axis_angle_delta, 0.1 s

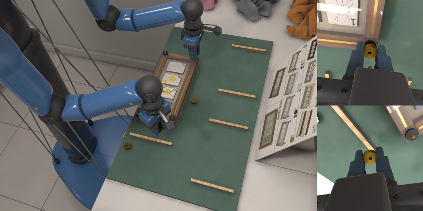R 423 -96 90, 0 -1 -100, 45 90 -1, 21. L 446 272 76, 0 0 -100, 7 100 0, 23. Base. Camera 724 -620 1074, -27 51 -82, 94 32 -11

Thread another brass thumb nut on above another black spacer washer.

right position: 0.9 3.9 0.2; rotation: 0.01 0.00 1.00 22.5; gripper: 0.0
left position: 0.0 0.0 -0.4; gripper: 0.0
base: 0.0 0.0 0.0
